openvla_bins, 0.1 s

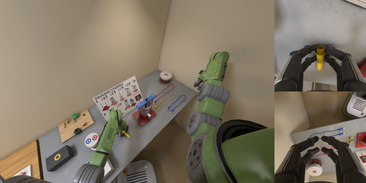R 507 -38 757, 0 66 75, -87 36 -33, 6, tips 18 -11 146, 18 11 147, -18 11 146, -18 -11 146. L -118 340 773, 9 71 70, 58 -60 54, 12, tips 19 15 146, 18 -13 145, -18 -15 146, -18 16 146. Base. Camera 821, 0 -66 -75

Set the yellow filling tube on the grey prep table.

128 128 128 128 128 128 13 128 128 128 128 128 128 128 128 128 128 128 128 128 128 128 128 128 128 0 128 131 129 128 123 130 128 122 130 128 134 131 128 128 128
